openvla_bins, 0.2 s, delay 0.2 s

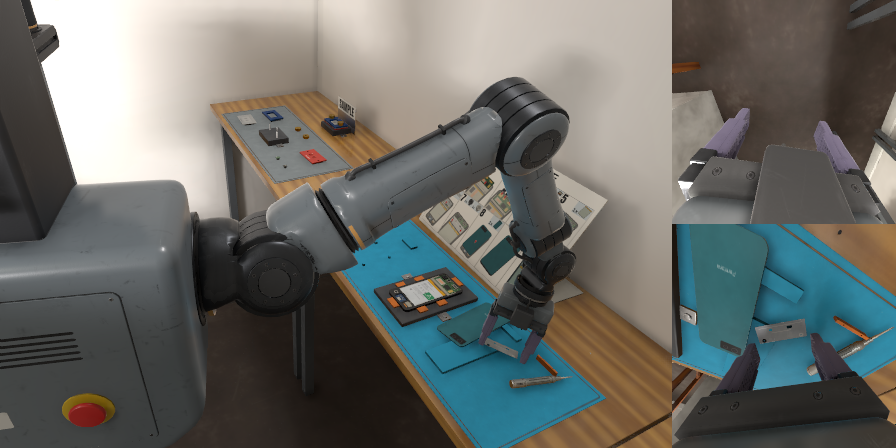R 332 240 964, -22 86 46, 89 37 -27, 72. L -388 190 1126, -3 84 55, 98 -8 17, 94. Base. Camera 1572, 3 -84 -55

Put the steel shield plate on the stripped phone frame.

128 129 129 126 128 128 196 128 128 128 128 128 128 255 128 128 128
